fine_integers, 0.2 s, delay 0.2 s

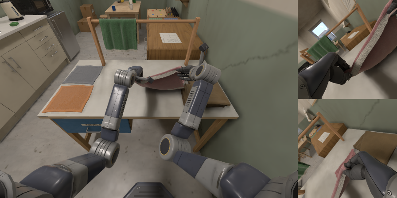R 667 -169 1057, 64 64 -43, 53 -77 -36, 0, tips 15 42 124, 22 53 126, 3 49 126, -12 47 122, -28 49 109. L 673 53 986, 37 -6 -93, -91 16 -38, 0, tips 14 -36 124, 22 -50 126, 3 -50 125, -12 -47 121, -28 -49 109. Base. Head 0 48. Camera 113 0 1436, 67 0 -75, 0 -100 0
66743,-16913,105715,-22055,-4205,-11668,0,1471,4239,12442,2197,5257,12625,299,4853,12624,-1245,4678,12194,-2790,4855,10873,67324,5271,98564,-18377,21910,-4303,0,1377,-3645,12373,2211,-5024,12566,310,-5046,12540,-1216,-4748,12148,-2796,-4905,10887,0,0,0,1,8376

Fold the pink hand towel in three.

66851,-15204,107539,-22329,-3976,-11020,0,2135,8504,9754,1814,2685,11234,571,3411,11770,-1245,4672,12195,-2781,4852,10873,67008,7585,102553,-17965,21404,-5146,28,2150,-7884,9953,1743,-2436,11137,522,-3735,11815,-1215,-4735,12145,-2793,-4959,10886,-2,0,0,12,8382
